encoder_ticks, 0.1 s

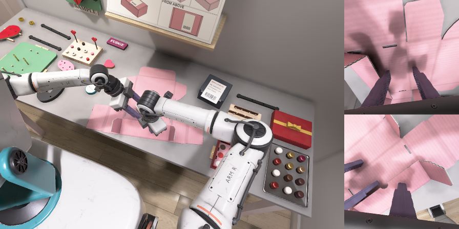R joints 83 21 -103 103 -107 74 -62, 420 -39 829, 12 3 -99, -54 -84 -9, 0. L joints 58 36 -75 93 -102 56 -28, 489 35 819, 12 -53 -84, 98 21 1, 57. Torso joints 375. Base. Camera 90 -191 1601, 48 11 -87, 34 -94 7
2987,2291,880,3223,830,2893,1347,0,2703,2454,1191,3109,893,2689,1732,57,375,0,0,2048

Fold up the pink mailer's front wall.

2983,2291,875,3209,826,2892,1342,0,2697,2447,1181,3097,883,2688,1729,58,374,0,0,2048
